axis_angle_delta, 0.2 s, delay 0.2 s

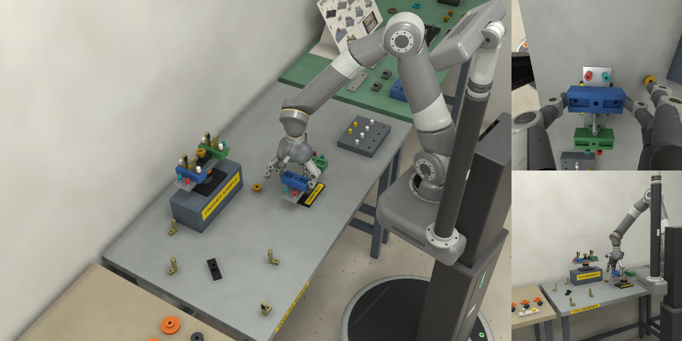R 461 179 127, 1 0 -100, 98 20 1, 89, tips 0 -59 176, 30 94 177, 0 54 178, -30 95 176. Base. Camera -455 1213 1494, 53 -49 -69, -72 -69 -6

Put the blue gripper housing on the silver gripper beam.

position: 0.0 0.0 -0.6; rotation: 0.41 -0.91 0.04 0.2; gripper: 7.4; thumb: 0.0 2.8 -0.3; index: 0.0 0.0 0.0; middle: 0.0 -4.1 -0.9; ring: 0.0 0.0 0.0
